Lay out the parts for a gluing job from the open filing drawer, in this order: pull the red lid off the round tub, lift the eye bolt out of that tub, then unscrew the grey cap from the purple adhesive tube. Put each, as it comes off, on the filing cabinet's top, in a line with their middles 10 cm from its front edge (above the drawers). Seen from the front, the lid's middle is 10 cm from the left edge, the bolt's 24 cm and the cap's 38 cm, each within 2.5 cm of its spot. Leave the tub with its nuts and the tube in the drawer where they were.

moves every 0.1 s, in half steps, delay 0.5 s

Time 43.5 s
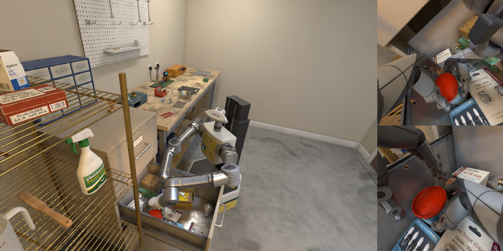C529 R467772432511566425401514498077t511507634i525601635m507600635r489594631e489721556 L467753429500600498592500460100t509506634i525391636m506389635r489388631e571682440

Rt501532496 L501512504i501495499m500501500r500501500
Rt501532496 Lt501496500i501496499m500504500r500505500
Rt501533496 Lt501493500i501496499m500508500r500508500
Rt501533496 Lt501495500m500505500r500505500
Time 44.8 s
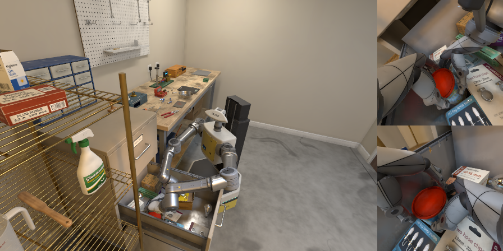C529 R466772432512565425401516498077t511506634i525600635m507599635r489594631e488721556 L467761428498600499591502458087t510499634i524396637m506397635r489399631e570687439

Rt501532496 Lt502456494i498524501
Rt501532496 L501500504t502456494r501502500
Rt501532496 L501498504t502456494r501500500
Rt501532496 L501492504t502456494r501501500e491494504
Rt501532496 L501484504t502456494r501505501e492488505
Rt501532496 L501478504t502456494r501507501e493490504
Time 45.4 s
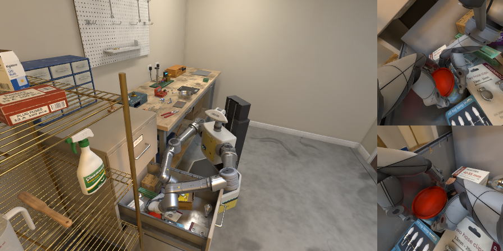C529 R466772432512565425401515498077t511506634i525600635m507599635r489594631e488721556 L467762428498600499591501458083t511497634i525398636m506399635r488401631e570687439

Rt501532496 L499474503t502456494
Rt501532496 L498472504t502456494
Rt502533496 L498470504t502456494i497524501
Rt502533496i497480500 L498470504t502455494
Rt502532496 L504482502t502456494i497525501r500502500
Rt502532496 L503492501t501459495m501509500r500495499
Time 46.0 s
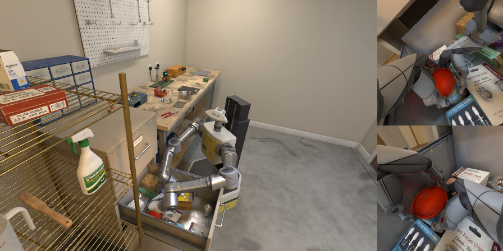C529 R467771432511565425401515498077t511506634i526600635m507599635r489594631e488721556 L467760428499600499591500458083t511497634i525397636m506399635r489401632e570685439

Rt502532496 Lt501463496i497521502m501506500
Rt502532496 Lt500467497i497519502m501505500r500497500
Rt502532496 Lt500468498i497521502r500503500
Rt501528497i498483500m500491499 Lt499471498i498521502r500505500
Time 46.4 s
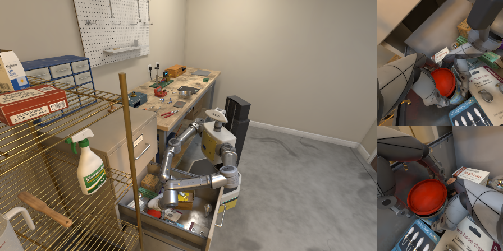C529 R467772432511565425401514498077t511507634i526600635m507599635r489594631e489721556 L467756429499600499591500458081t511496634i525396636m506402635r489405632e570684440

Rt500512500i499493501m500496500 L501490502t499472498r500503500
Rt500499500i501500500m500501500 L502478503t500464496i497525501m501508499r499497500
Ri500501500r500501500 L501460502t500462495i497526501
Rr500502500 L501446502t500463496
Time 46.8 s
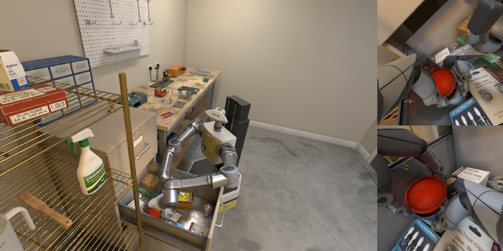C529 R467772432511566425401515498077t511507634i525600635m507599635r489594631e489721556 L467755428499600499591500458081t511495634i525395636m506401635r489400631e570684440

Rt500499500i500501500m500501500 L501440502t500465496i497523501m501507500r500502500
Rt500499500i500502500m500502500r500503500 L501440502t499468497i498519502m501506500r500504500e495480508
Rt499494500i500505500m500506500r500507500 L501450502t499470497m501505500r500503500
Rt498490500i500508500m500508500r500512500 L499462503t498473498i498517502r500498500
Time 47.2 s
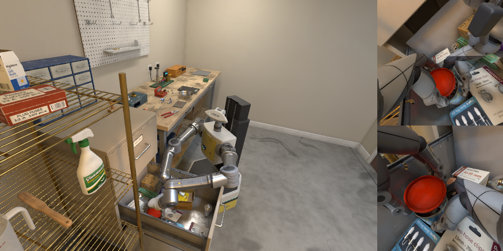C529 R467772432511566425401515498079t511505634i525601635m507600635r489594631e489721556 L467754428499600499591500458081t511495634i525395636m506402635r489403631e571683440

Rt498490500i500508500m500508500r500511500 L501478502t498475498i497520502
Ri499503500m500504500r500507500 Lt498476499m502505500
Rm500501500r500503500 Lt498476499r500501500
Ri500498500m500499500 Lt498477499i498519502
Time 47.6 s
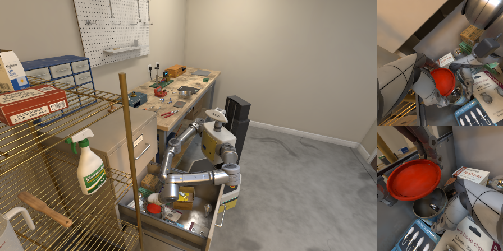C529 R467772432511566425401514498082t511504634i525602635m507601635r489596631e489721556 L467744428499600499591500458081t511495634i525395636m506402635r488402631e572679441

Lt498470498i498521502m501506500
Lt499464497i498524502m501508500r500499500
Ri500503499 Lt499464496r500498500
L499496503t499465496i497525502
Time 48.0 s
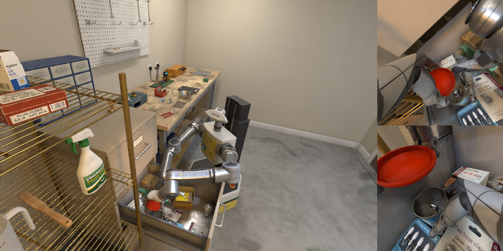C529 R467772432511566425401514498103t509492634i525612635m507611635r489609631e489721556 L467738428499600499591500458081t511495634i525395636m506401635r488401631e572678442

Lt499465496r500502500
Lt499466496r500504500
Lt498467497r500503500
L501498502t498468497r500498500
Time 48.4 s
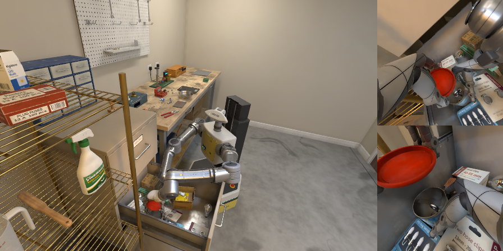C529 R467772432511566425401514498100t509492634i525606637m507610635r489610631e489721556 L467738428499600499591500458081t511495634i525395636m507401635r488402631e572678442

R501494502 L501496502t498469497i497524502m501507500
R501484502e507492496 L501486502t498467497i497525502e494490502
R501470502e507476496 L501468502t498467496r500501500e494474502
R501454504e505462497 L501452504t498466496i497526501r500502500e496462501
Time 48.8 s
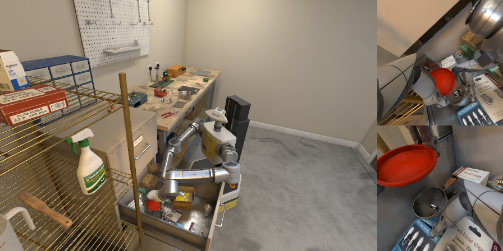C529 R467772432511566425401514498100t509492634i525606637m507610635r489610631e489721556 L467738429499600499591500458081t511494634i525394636m507401635r488403631e572678442

R501444504e503454498 L502444503t498466496m501508499e494458499
R502444503e505454497 L501446502t498466496r500498500e494456499
R502446503e505456497 L501446502t498467497i497524502m501507500e493454500
R502450503e507458496 L499450503t498468497i497520502m501506500e493456500
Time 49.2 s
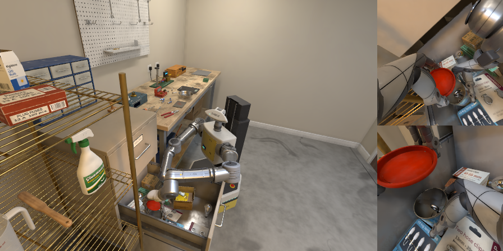C529 R467770431511566425401514498100t509492634i525606637m507610635r489610631e489720556 L467736428499600499591500458081t511495634i525395636m507401635r488401631e572677442

R501450502e507456496 L499448503t498471498i497518502m501505500r500503500e493456500
R501450502e507456496 L501450502t498472498i497522502e493456500
R502458503e507460496 L501458502t498472498r500502500e494458499
R501472504e507472496 L501472502t498470498i497523502r500497500e494468499
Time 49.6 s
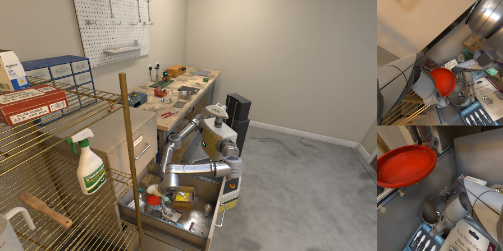C529 R467759432511566425401514498100t509492634i525606637m507610635r489610631e489710556 L467725429499600499591500458080t511495634i525396636m507402635r488402631e572668442

Re507492496 Lt498470497m501506500
R501496502 Lt498469497i497523502
Lt498467497i497524502m501507500r500503500
Lt498468497r500505500
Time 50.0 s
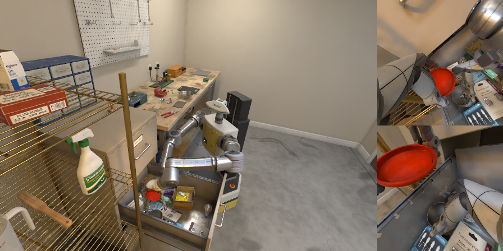C529 R467749431511566425401514498100t509492634i525606637m507610635r489610631e489701556 L467716428499600499591500458081t511495634i525395636m507401635r488404631e572658442

Lt498469497r500503500
R512488500498498497500 L502496503t498468497m501506500r500497500
R541472485491492489500e505486497 Lt498468497
R567458475483486485500e504484495 Lt498468497
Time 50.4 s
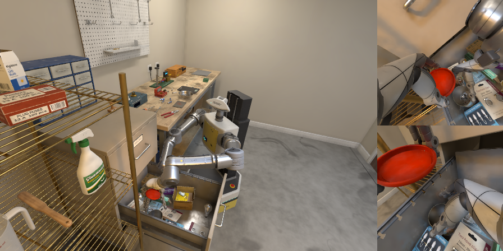C529 R467748431511566425401515498100t509492634i525606637m507610635r489610631e489697556 L467714428499600499591500458081t511495634i525395636m507401635r488401631e572654442

R580460469479480485500e505486497 Lt498468497m501507500r500502500
R581474471475478488500e506502494 Lt498467497r500504500
R580494476475476490500 Lt498467497r500503500
R579510482476476492500 Lt498467497r500498500
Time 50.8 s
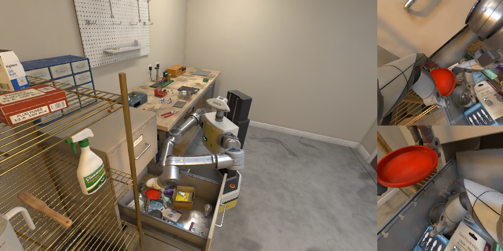C529 R468746431513565425401516497100t509492634i525606637m507610635r489610631e489697556 L467714428499600499591500458081t511495634i525395636m507402635r488402631e572653442

R575512487474476493500 Lt498467496i497525501
R574510490473476496500 Lt498467496
R572514496474476500500 Lt498467497r500501500
R562514500481480503500 Lt497469498i497520502m501506500r500502500
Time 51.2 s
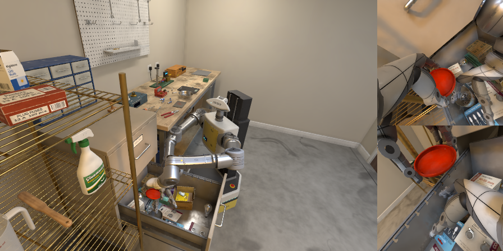C529 R485739424529551419405524481100t509492634i525606637m507610635r489610631e489693555 L467714429499600499591500458081t511495634i525395636m507402635r488404631e572653442

R537506502488488503500 Lt497473498i497518502m501505500
Lt497475499i497516502m501504500r500498500
Lt497475499i497520502
Lt497475499
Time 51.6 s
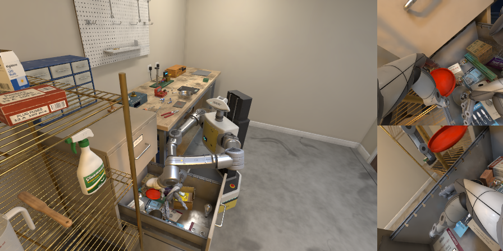C529 R501742421545535418411522461100t509492634i525606637m507610635r489610631e489700556 L467714429499600499591500458081t511495634i525396636m507402635r488401631e572653442

Lt497469497i498523501m501506499r500503500
Lt498462495i498527501m501508499r500505500
R501500504 Lt498461495r500503500
Lt498464496i497522502m501506500r500497500
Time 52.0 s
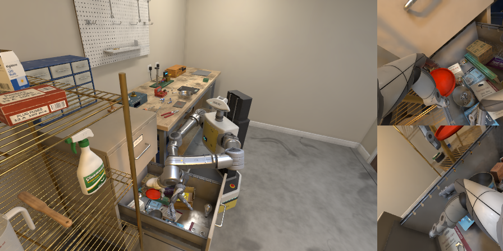C529 R507743421550529419414517453100t509492634i525606637m507610635r489610631e490705556 L467714429499600499591500458082t511496634i524395636m507401635r488402631e572653442

R499498503 Lt497469497i497520502m501505500
Lt496475498i497518502m501503500
Lt496479499i497517502m501502500r500501500
R505496504 Lt495482499i497515502m501502500r500502500
R525484502491496501500 Lt495482499i498516502
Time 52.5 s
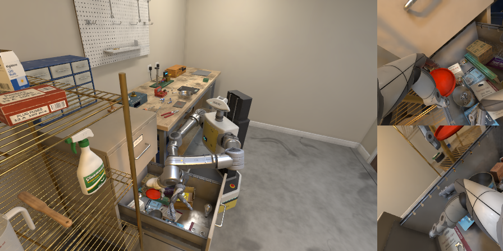C529 R507743421550529419413517453100t509492634i525606637m507610635r489610631e490705557 L467714429499600499591500458080t511495634i525396636m507403635r488405631e572653442

R549468499481490503500 Lt496478499i498520502m501503500r500499500
R564446499476488499500e505528504 Lt496474499i498522502m501504500
R563430502475490495500e504522502 Lt496474498
R560424508479492485500e502528506 Lt496472498m501505500r500501500
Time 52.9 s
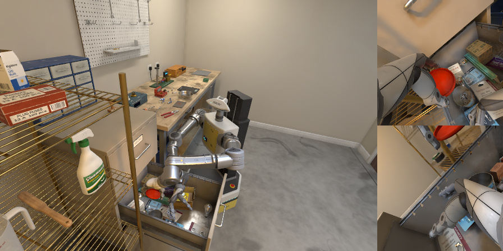C529 R507743421550529419413517453100t509492634i525606637m507610635r489610631e490705556 L467714429499600499591500458081t511495634i524394636m507402635r488401631e572653442

R559428514482494476500e507546510 Lt496470498i498523502r500502500
R554438520485494469500e508552512 Lt496471498
R548446526488496467500e510554512 Lt496471498i498522502m501504500r500499500
R541454530490496466500e510554515 Lt496471498r500498500
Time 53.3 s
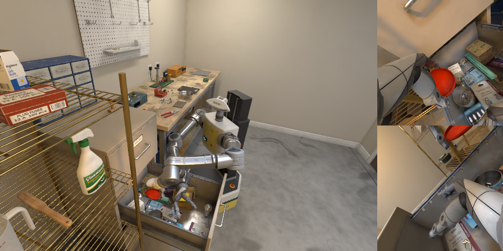C529 R515737420554522419416512447100t509492634i525606637m507610635r489610631e490709557 L467714428499600499591500458081t511496634i524395636m507402635r488402631e572653442

R536456534490496466500e513556516 Lt496471498
R532462539490496466500e515560519 Lt496471498r500501500
R530464542490496466500e517562522 Lt496471498r500502500
R519468547490496466500e516562525 Lt496471498
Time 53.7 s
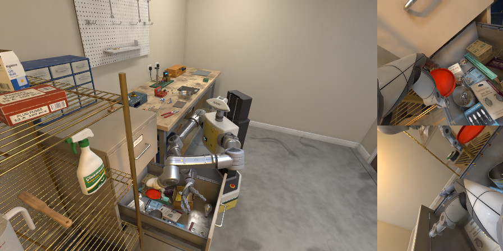C529 R526724422559506420420515442100t509492634i525606637m507610635r489610631e490717559 L467713429499600499591500458081t511496634i524396636m507403635r488403631e572653442

R508470552490498466500e517564530 Lt496471498r500499500
R497472557490500466500e517568534 Lt496471498r500498500
R491472563488500467500e521570539 Lt496471498
R483474573486500468500e522574548 Lt496471498r500501500
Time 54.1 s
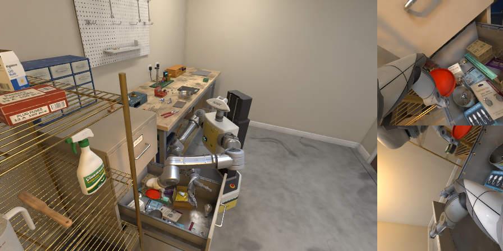C529 R533714428560487421426529439100t509492634i525606637m507610635r489610631e492728563 L467714429499600499591500458081t511496634i525396636m507403635r488401631e572653442

R478476584485500469500e523574554 Lt496471498r500502500
R477478589481500472500e527574559 Lt496471498
R479480592479500475500 Lt496471498r500499500
R481488596479502478500 Lt496471498r500498500
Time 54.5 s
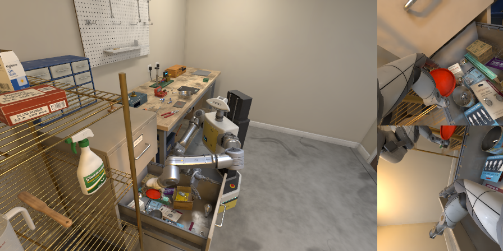C529 R536707438555468423436542436100t509492634i525606637m507610635r489610631e496742569 L467714429499600499591500458081t511496634i525396636m507403635r488402631e572653442

R481494599479502478500 Lt496471498
R481498599477502479500 Lt496471498r500501500
R484500599476504482500 Lt496471498r500502500
R486504600477504484500 Lt496471498
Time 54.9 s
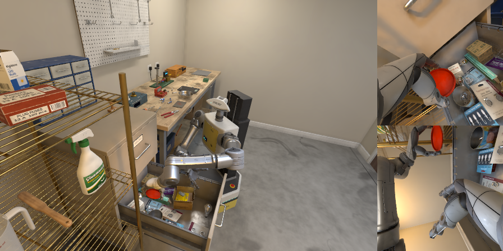C529 R531701455544448427447550432100t509492634i525606637m507610635r489610631e501758580 L467714429499600499591500458081t511496634i525396636m507403635r488403631e572653442

R488508599479506483500 Lt496471498r500499500
R487514597481506482500 Lt496471498r500498500
R487520597482508480500 Lt496471498
R489526596484508482500 Lt496471498r500501500
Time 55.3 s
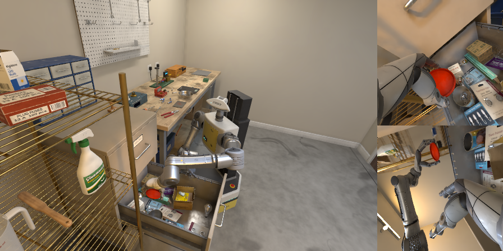C529 R526699473535434434452548427100t509492634i525606637m507610635r489610631e508771594 L467713429499600499591500458081t511496634i525396636m507403635r488401631e572653442

R492530594486510483500e590532582 Lt496471498r500502500
R495524565492508488500e570520557 Lt496471498
R498510530e534508523 Lt496471498r500499500
R501502504497500499500 Lt496471498r500498500
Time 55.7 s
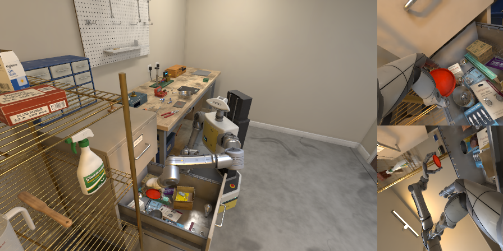C529 R522700495521420444455543422100t509492634i525606637m507610635r489610631e520782610 L467714429499600499591500458081t511496634i525396636m507403635r488402631e571653442

Lt496471498
Lt496471498r500501500
Lt496471498r500503500
R501498502 Lt496471498r500502500
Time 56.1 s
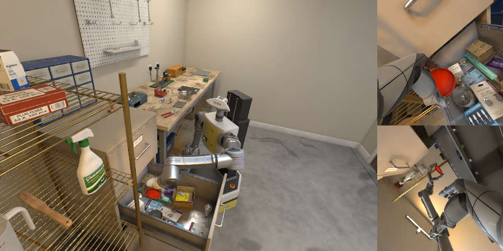C529 R519705513508414449455543422100t509492634i525606637m507610635r489610631e536789626 L467713429499600499591500458081t511496634i525396636m507403635r488403631e571653442

Lt496471498r500498500
R501494502 L501492502t496471498
R501486502e499488498 L501486502t496471498e496490501
R501478502e498478501 L499478503t496471498r500502500e496480501
